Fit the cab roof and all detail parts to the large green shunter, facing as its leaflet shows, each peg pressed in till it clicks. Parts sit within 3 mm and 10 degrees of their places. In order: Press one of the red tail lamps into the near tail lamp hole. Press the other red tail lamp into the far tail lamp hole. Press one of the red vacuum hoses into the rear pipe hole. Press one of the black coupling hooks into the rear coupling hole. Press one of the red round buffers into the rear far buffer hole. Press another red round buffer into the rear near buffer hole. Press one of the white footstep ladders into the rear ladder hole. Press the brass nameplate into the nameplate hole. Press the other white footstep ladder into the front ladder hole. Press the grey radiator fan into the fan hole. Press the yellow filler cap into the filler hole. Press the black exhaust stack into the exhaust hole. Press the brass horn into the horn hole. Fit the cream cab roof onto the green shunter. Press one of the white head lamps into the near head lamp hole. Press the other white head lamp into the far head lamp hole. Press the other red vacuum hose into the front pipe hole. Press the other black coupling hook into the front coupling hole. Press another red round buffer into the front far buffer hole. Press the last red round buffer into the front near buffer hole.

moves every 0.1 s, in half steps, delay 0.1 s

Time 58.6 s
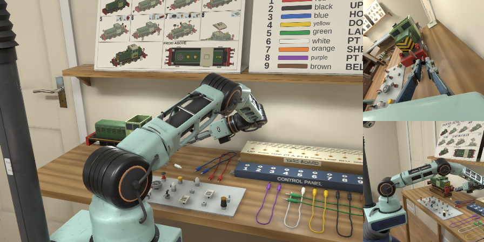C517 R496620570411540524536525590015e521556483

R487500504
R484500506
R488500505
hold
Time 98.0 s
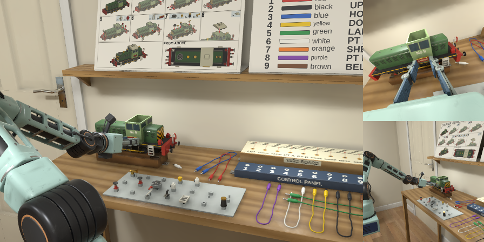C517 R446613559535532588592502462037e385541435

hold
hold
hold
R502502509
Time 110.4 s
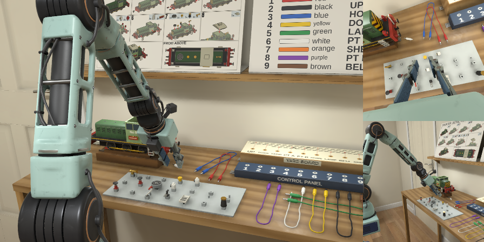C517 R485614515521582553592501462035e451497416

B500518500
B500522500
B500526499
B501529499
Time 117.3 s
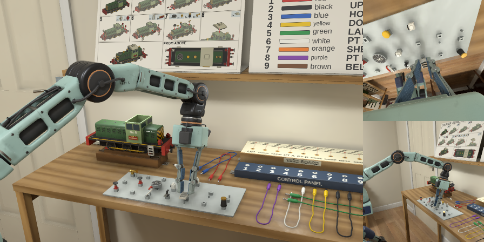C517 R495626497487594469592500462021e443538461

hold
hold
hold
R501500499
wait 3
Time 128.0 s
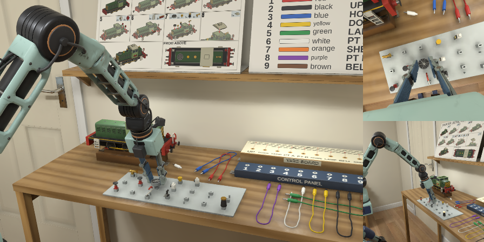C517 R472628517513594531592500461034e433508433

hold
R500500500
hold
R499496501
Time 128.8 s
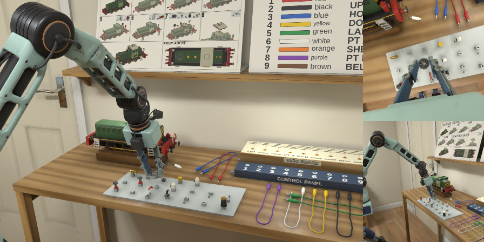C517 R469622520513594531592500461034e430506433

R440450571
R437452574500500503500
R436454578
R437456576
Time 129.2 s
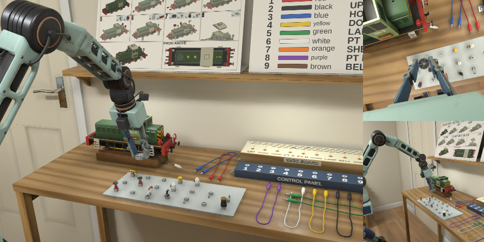C517 R457611535512595530592501461034e424505439

R437458576501502501500
R439460578e485516543
R440462579e489522548
R443462582
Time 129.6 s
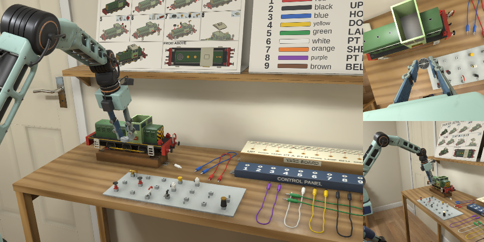C517 R443601552511595530592502460034e420508449

R442462585
R444466587503498500500
R449472590
R452478590
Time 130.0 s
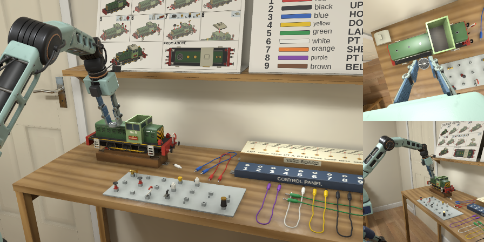C517 R429592572510595531592502461034e414519466

R458490579
R467498565504498499500
R479506549
R487510531
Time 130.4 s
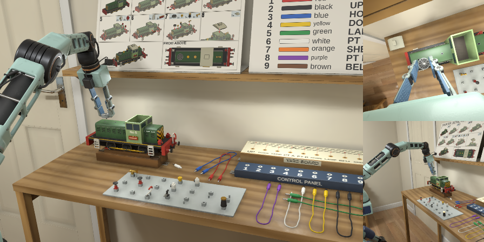C517 R420590588510594532592503462034e408532479

R494508514
R497502506
hold
hold
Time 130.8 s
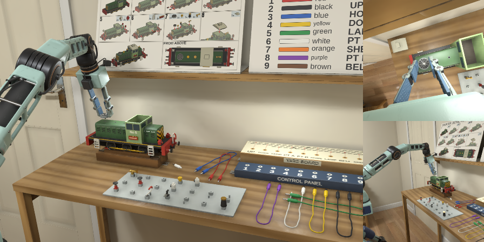C517 R419592591510594533592503462034e407534481

R500506497
R499512496499500499500
R499514499
R499512501
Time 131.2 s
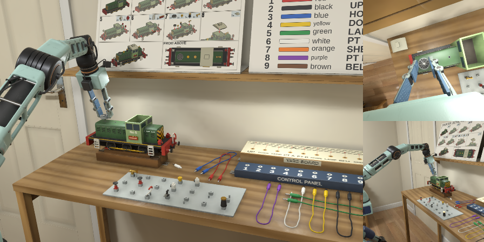C517 R419593590511594532593502462034e407533481

R500514500
R500516500
R500512500
hold
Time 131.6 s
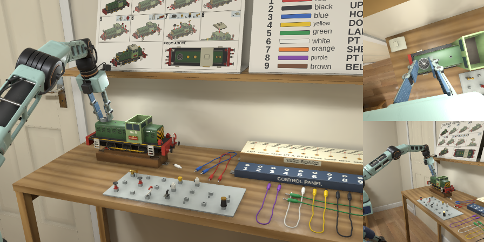C517 R419596591511594532592502462034e407533480

hold
R500518500
R500530500
R500538500
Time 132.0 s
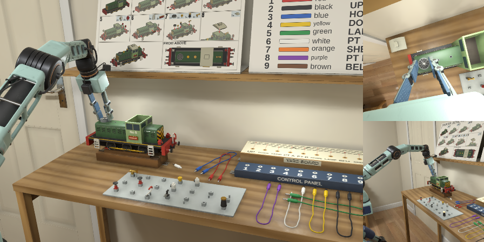C517 R419596590511594533592502462034e407533480

R500544500
R500542500
R500536500
R501516499
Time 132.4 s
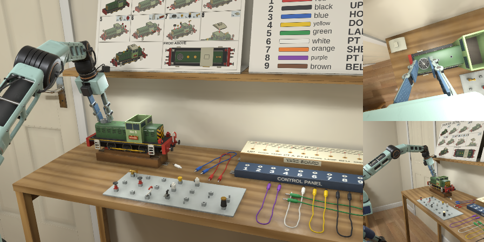C517 R418597590512593534592502462035e407532480

R503498500
R503492500
R501488499
hold
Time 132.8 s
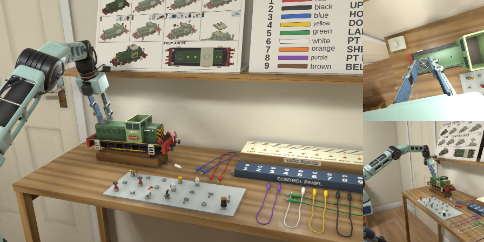C517 R418597591511594531593501462034e406534481

hold
hold
hold
R501494499
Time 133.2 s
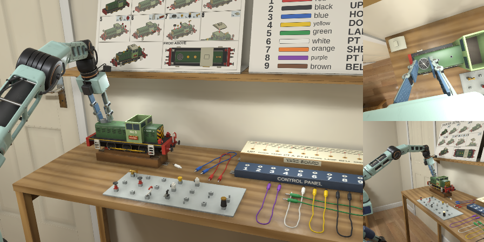C517 R418597591510594532593503462034e407533481

R501496499
R501498499
hold
hold
R501498499501500499510
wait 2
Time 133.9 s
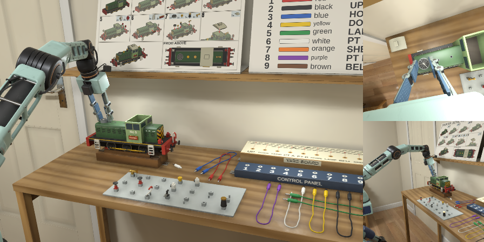C517 R419596590511594533592503462043e407533480

hold
R497496500
R499484499
R505478487
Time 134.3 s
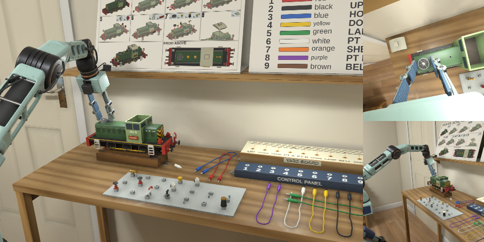C517 R419595590511594533593503462045e407532480

R516480467499498501500
R529492443497496503500
R539504424497496503500e544442435
R546514414497494503483
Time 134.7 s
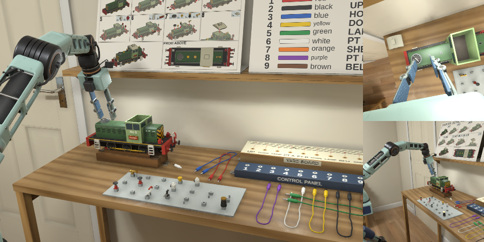C517 R423593582510594532593503464045e410525474

R552520412496494501500
R559526416496494501500
R563526424
R570528428499494501500
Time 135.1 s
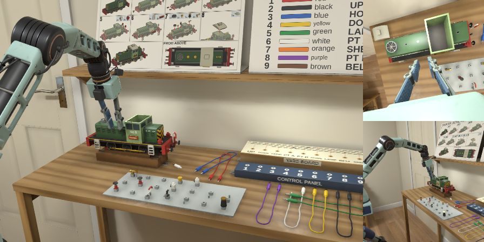C517 R435597563508595531595503468028e419514458

R574528435500492500500
R578530440499494499500
R579530444499494499500
R582532444500492500500
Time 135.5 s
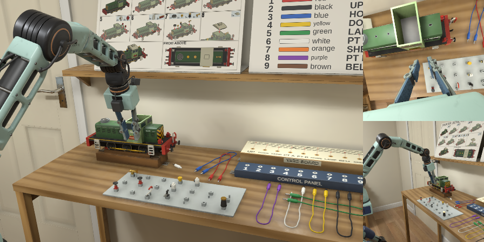C517 R454605548507595531596502473028e427511446

R582532444500492500500e545510464
R582532444500494497500e545514464
R582534447500492497500e544516465
R580534448501492499500
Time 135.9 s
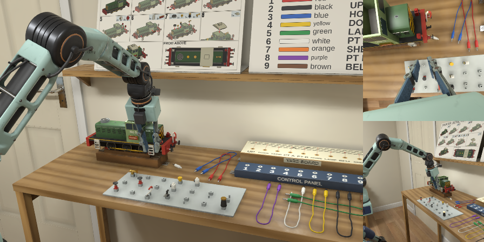C517 R469611537506595532597501478028e435512440

R579536450501492499500
R573540452501492499500
R558538463501494499500
R541532473500494497500
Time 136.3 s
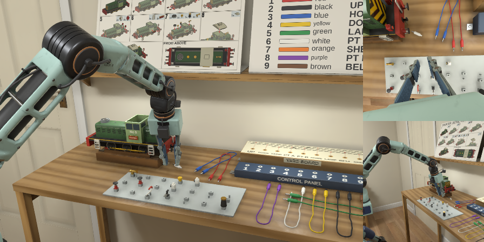C517 R486619527504594533599501484028e444517433

R526526484
R515518492
R506508497
R501502499
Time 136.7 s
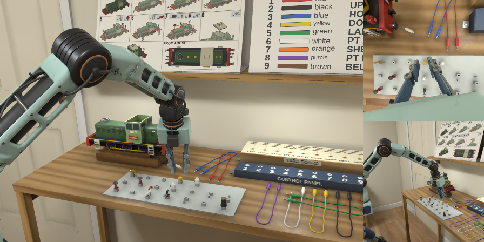C517 R491624524505594533599500486028e449521431

R500500500500498500500
hold
hold
R499518499
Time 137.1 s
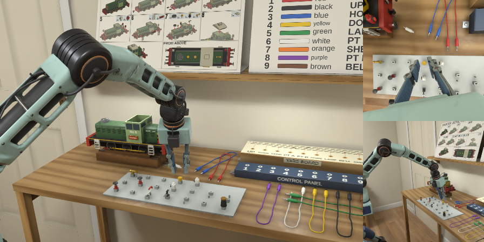C517 R491624524504594533599500487028e449521431

R499532499
R497532500
R499520501
R500510500
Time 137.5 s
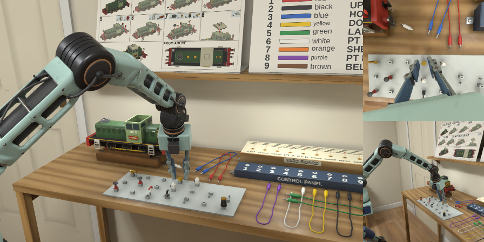C517 R491629524504594533599500487028e450523432

R500504500
hold
R500498500500500500472
hold
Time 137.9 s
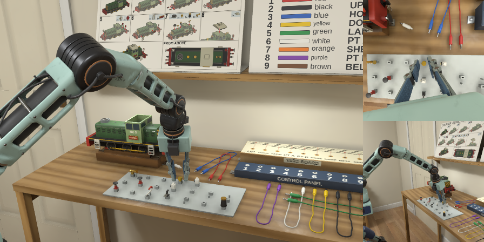C517 R490630524504594533599500487028e450523432

hold
hold
hold
hold
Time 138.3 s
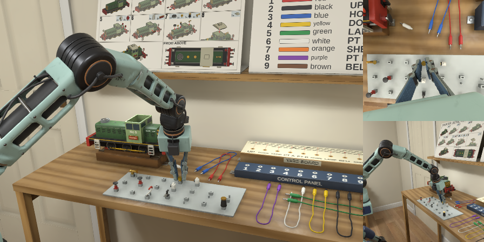C517 R491630524504594533599500487014e450523432

hold
R500496500
R500490500
R500480500
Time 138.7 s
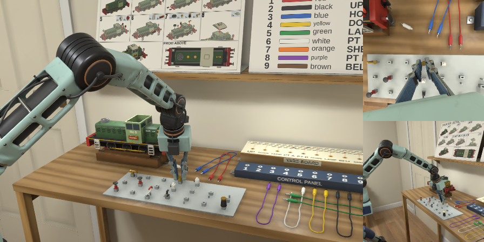C517 R491630524504594533599500487013e450523432

R500476500
R500484500
hold
hold
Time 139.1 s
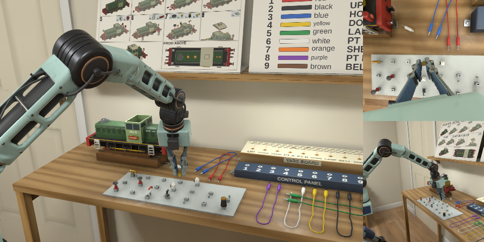C517 R491626524504594533599500487013e449522432

hold
R483482511
R464462522
R443450536499500501500
R429450544498500504500
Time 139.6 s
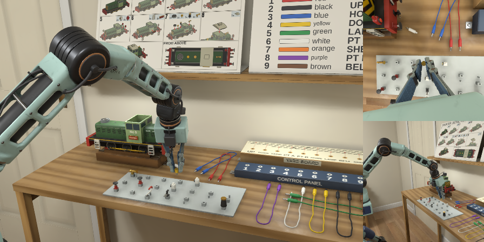C517 R487622526504594534599500487013e447519432

R421452550e467480520
R416456553500498503500
R417460554
R415460556500500503500
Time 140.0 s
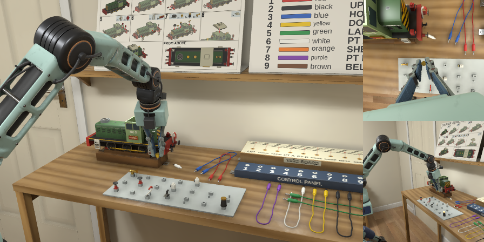C517 R468611538502594533599502488013e437514439

R415462556500500503500
R417462557500498503500
R418460561
R421462564500500503500
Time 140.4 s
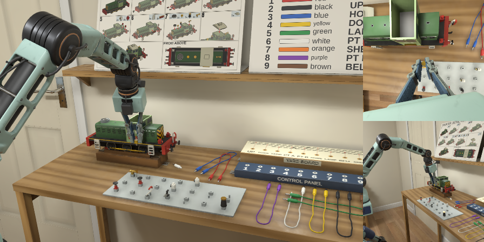C517 R450602550500595533599504488013e429512446

R427464572503500503500
R436466578
R450468584
R463474590503500497500
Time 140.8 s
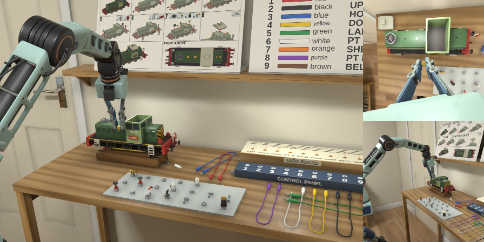C517 R434594566499594533599505488013e423517459

R478484585
R487494572503502494500
R493504552
R496508534
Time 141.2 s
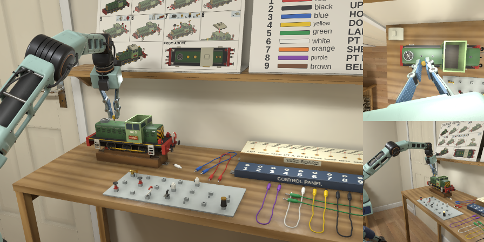C517 R430591583501594534599503488013e417529473

R499508517
R500502506501500499500
hold
hold
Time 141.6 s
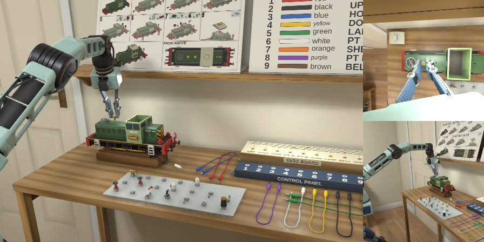C517 R429592586502594535599502488013e417530475

R501506499500500497500
R500512500499502496500
R499512501
R499512501499500499500
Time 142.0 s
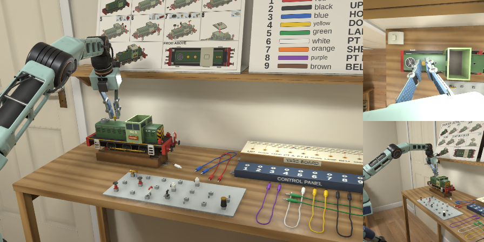C517 R429594586504594534599500487013e416530475

R500514500
R500516500e510504499
R501512499
hold
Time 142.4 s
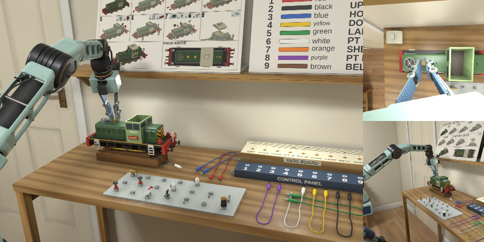C517 R429596586505594534599500487013e417531475

hold
R500518500
R500530500
R500540500
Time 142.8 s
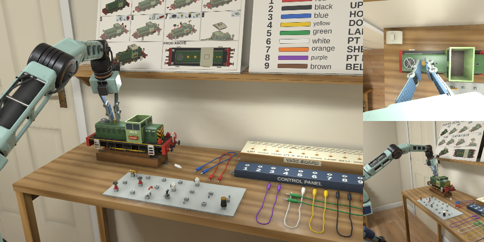C517 R429596586505594535599500487013e417531475

R500544500
R501546499
R501542499
R500522500
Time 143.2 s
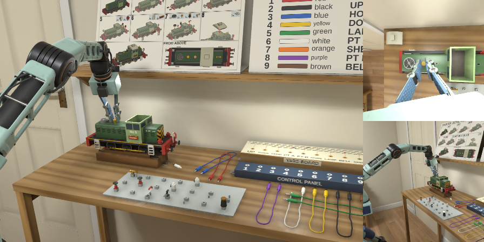C517 R429597586505593536599500487014e418530474

R500506500
R500500500
R501498499
hold
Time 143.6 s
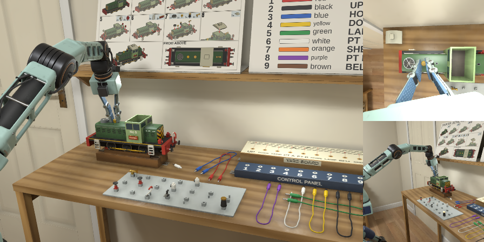C517 R429597586504594534599500487013e417531475

hold
R501496499
hold
hold
R501496499500500500510
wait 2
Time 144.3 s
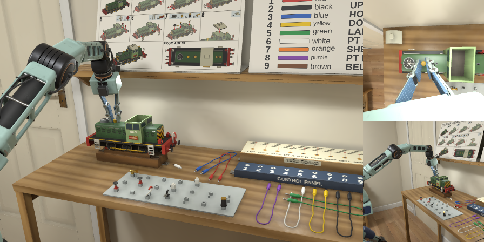C517 R429597586505594534599500487020e417531475

hold
R497494500
R499480501
R508470490
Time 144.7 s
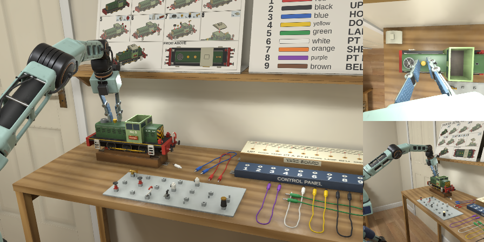C517 R429595586504594534599500487024e417531475

R520468471499504499500
R539468448499506499500
R551476431499506499500
R561488422500506500505
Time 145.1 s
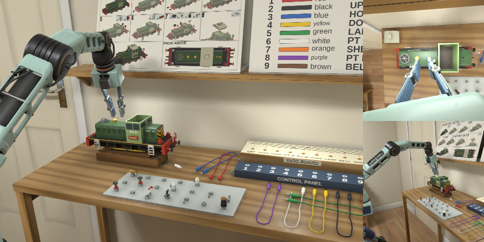C517 R437588576507594534599499484024e420522466

R566500415500506500500
R569510415500506500500
R569516418497506500500e528472436
R570520420497506500500
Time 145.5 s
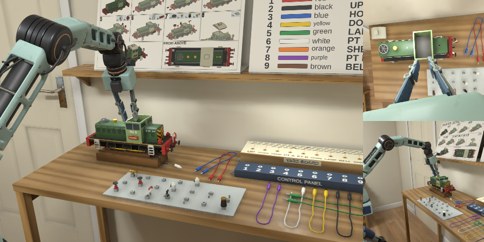C517 R449589560509594534598498480029e424513454

R571524421499504501500
R570528420499504501500
R570528422500506500500
R568528424500506500500
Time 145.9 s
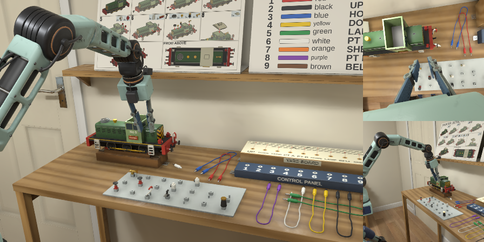C517 R465595543509594533597499476029e429509441

R568528424499504501500
R570528422499504501500
R570528422500506500500
R570530422500506500500
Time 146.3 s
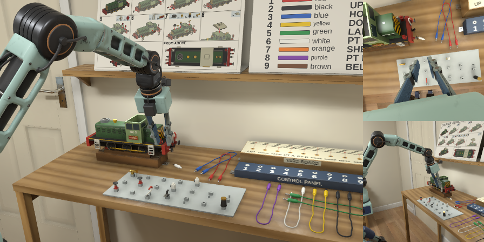C517 R480601526510594533596499473029e433508431

R568530424500506500500
R570530422
R571530421499504501500e531516460
R570532422499506501500e533518462
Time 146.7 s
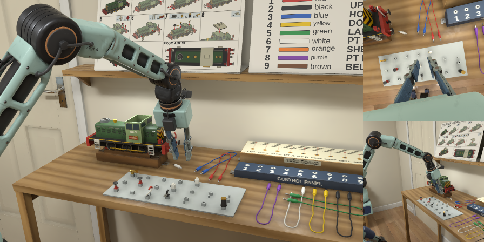C517 R495607509511594533595499469029e438508423

R568532427500506500500e530518465
R570534425499506499500e531520466
R570536425499506499500e531524466
R562536432500506500500e530526470
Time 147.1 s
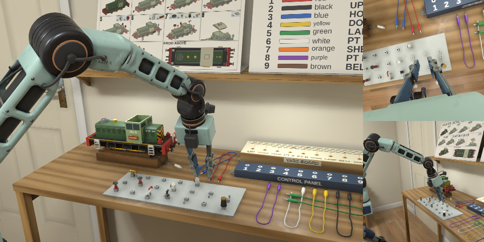C517 R510615493512594532594500465029e445513415

R548536445500504500500
R536532462500504500500
R525526474
R515518484
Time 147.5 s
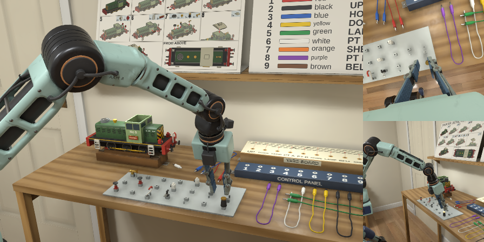C517 R521623482513594532593500462029e452519409

hold
hold
hold
hold
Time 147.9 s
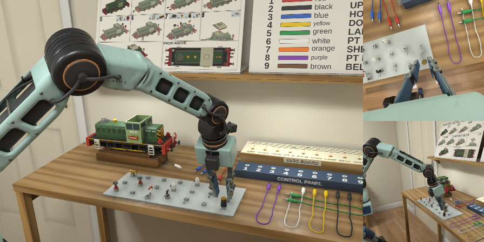C517 R522624481513594532593500462029e452520409

R501516501
R501530501
R501530501
R501518501
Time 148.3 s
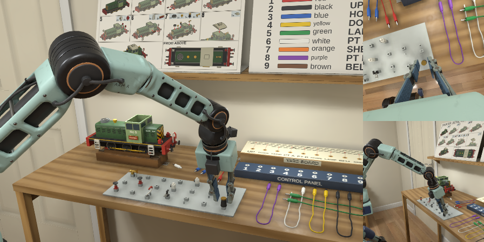C517 R522628481513594531593500462029e453521409

hold
hold
R499500499500500500472
hold
